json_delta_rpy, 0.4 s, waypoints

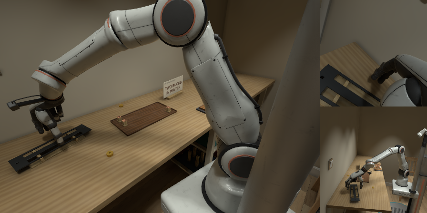R 594 446 873, 1 1 -100, 92 38 2, 115, tips 21 0 177, 34 135 179, 9 138 178, -14 57 94, -30 55 84. Base. Camera -101 355 1264, 75 -48 -46, -54 -84 -2

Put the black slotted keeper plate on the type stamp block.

{"arm": {"position": {"x": 0.3, "y": -0.7, "z": -30.3}, "grip": 0.74, "thumb": {"thumb_x": 0.0, "thumb_y": 5.3, "thumb_z": 0.0}, "index": {"index_x": 0.0, "index_y": -6.5, "index_z": -0.4}, "middle": {"middle_x": 0.0, "middle_y": -10.6, "middle_z": 0.0}, "ring": {"ring_x": -1.0, "ring_y": 0.0, "ring_z": 0.0}, "little": {"little_x": 0.3, "little_y": -0.1, "little_z": 0.0}}, "base": {"forward": -0.1, "left": 0.0, "turn_left": 0.0}}
